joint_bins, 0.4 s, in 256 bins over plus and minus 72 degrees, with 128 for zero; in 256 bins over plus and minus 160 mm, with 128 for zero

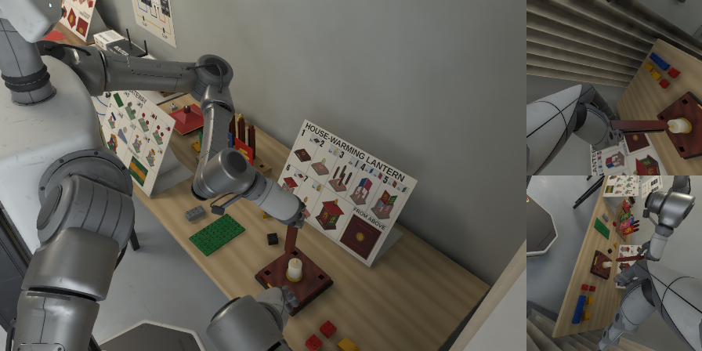R joints -46 54 43 136 -93 65 104, 289 -432 333, 42 -31 -85, 37 92 -15, 104, tips 9 -10 133, 25 112 135, 7 113 135, -11 113 131. L joints 76 13 -95 118 15 -84 48, 481 -175 293, 57 21 -80, -34 94 1, 5, tips 16 -36 134, 18 -65 136, 7 -48 68, -11 -46 60. Torso joints 862. Base. Camera 61 -699 1031, 40 63 -67, 85 -53 1

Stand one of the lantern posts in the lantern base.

128 128 128 128 128 128 128 255 128 128 128 128 128 128 128 128 128 128 128 128 126 119 122 116 122 144 122 0 128 128 128 128 128 128 128 128 128 128 128 128 128 128 128 128
